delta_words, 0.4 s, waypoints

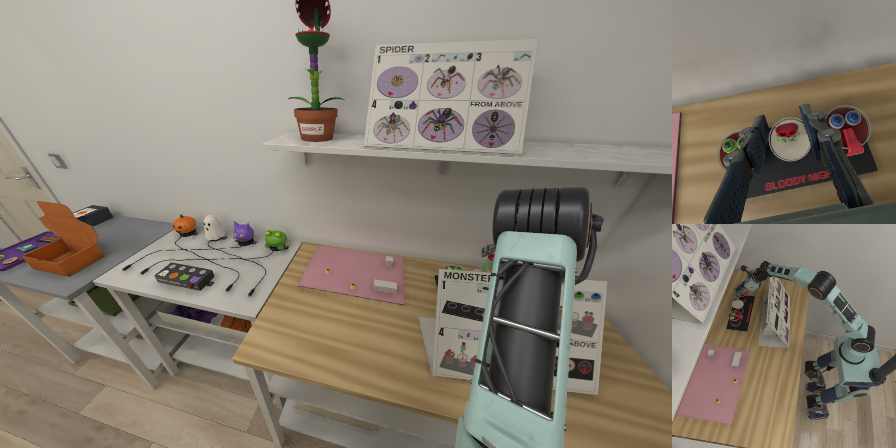R 560 504 636, 15 77 63, 98 -4 -18, 42. Base. Head 5 31. Camera 697, 0 52 86, 100 0 0

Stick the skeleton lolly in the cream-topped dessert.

R left 20 up 38 near 42 tipaway 0 close 1 B500500500 E500499
